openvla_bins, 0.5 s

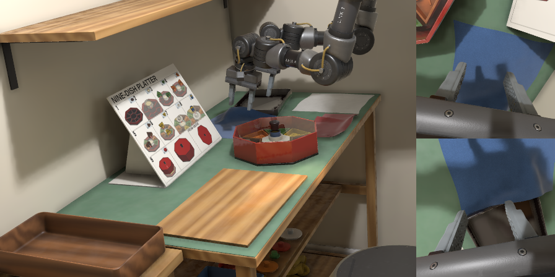R 186 -172 2323, -14 94 30, -89 -25 38, 56. L 109 -117 2178, -8 88 47, -90 -27 35, 56. Base. Camera 695, -10 -94 -31

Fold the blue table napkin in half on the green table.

128 128 128 128 128 128 130 128 128 128 128 128 128 131 136 128 128
